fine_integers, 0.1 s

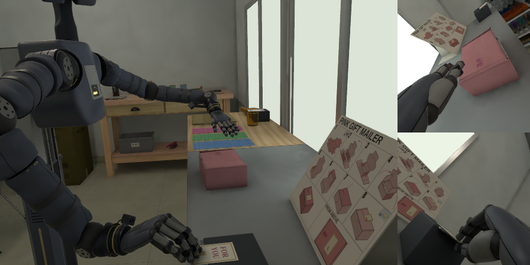R 432 -559 78, 81 -32 -50, 49 -11 86, 2, tips 15 38 125, 21 56 126, 4 55 126, -12 52 122, -28 53 109. L 572 225 98, 6 -20 -98, -31 93 -21, 30, tips 56 -104 75, 27 -143 96, 4 -154 102, -18 -145 98, -40 -123 85. Base. Camera 444 -1100 442, 3 97 -22, 100 -4 -6
43241,-55947,7799,17379,12930,6637,196,1502,3816,12543,2107,5571,12592,362,5451,12636,-1215,5153,12196,-2798,5303,10944,57234,22533,9763,-4940,30557,-3202,2996,5579,-10352,7450,2678,-14329,9646,434,-15367,10189,-1802,-14474,9755,-3987,-12296,8536,0,0,0

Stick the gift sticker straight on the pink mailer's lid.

43280,-55990,7692,17416,12952,6609,0,1556,4756,12184,2107,5228,12393,414,5157,12426,-1216,4992,12200,-2742,5199,10942,57259,22511,9749,-4942,30559,-3195,3024,5585,-10348,7452,2691,-14334,9620,422,-15382,10160,-1809,-14485,9741,-3985,-12294,8540,-6,0,0
